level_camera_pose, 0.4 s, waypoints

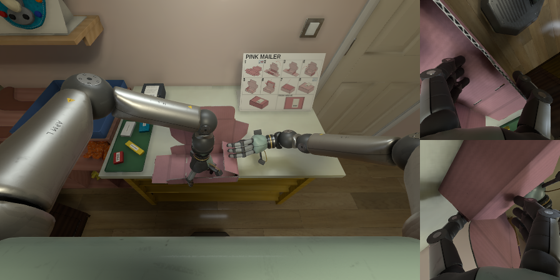R 97 621 397, -97 25 0, -16 -65 -74, 86, tips 0 -54 145, 23 50 146, 0 51 146, -23 50 146. L -45 682 288, -10 99 -11, -66 -15 -74, 91, tips 0 53 145, 23 -52 146, 0 -56 146, -23 -48 147. Base. Head 0 55. Camera 710, 0 82 57, 100 0 0
R524655349403525500484435426086t500500500i500500500m500500500r500500500 L489671322490599489434485426091t500500500i500500500m500500500r500500500 B500500500 E500500

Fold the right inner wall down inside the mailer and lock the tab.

R523657348405530506477441423083t500503500 L488674321485598484433478429090t500501500i500489499m500502502r500489499 E499500
